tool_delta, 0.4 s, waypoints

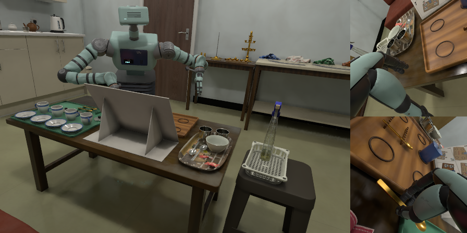R -313 456 1284, 0 100 -9, 79 -5 -61, 6, tips 13 27 104, 18 46 105, 3 46 105. L 165 332 1350, 0 100 0, -11 0 99, 81, tips 13 11 103, 18 -89 104, 3 -89 105. Base. Camera 497, 2 36 93, 100 -6 0

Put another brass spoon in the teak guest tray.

R560625494502509485494t500504499i500498499m501499500 L500500500500500500500t500499500i500501500m500500500 B500500500
